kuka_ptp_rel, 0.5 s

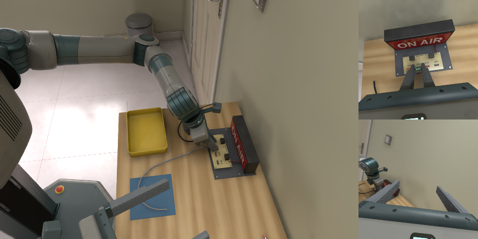R joints 34 20 6 140 -129 82 -11, 606 -190 333, 83 56 -7, 55 -78 29, 128. L joints 70 32 -74 104 -132 92 76, 702 165 30, 44 8 -89, 19 -98 0, 22. Torso joints 629. Camera 617 -364 803, -5 63 -77, 100 7 0

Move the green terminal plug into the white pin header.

L: PTP_REL {A1 1.94, A2 0.40, A3 1.32, A4 3.84, A5 2.38, A6 3.93, A7 1.80}
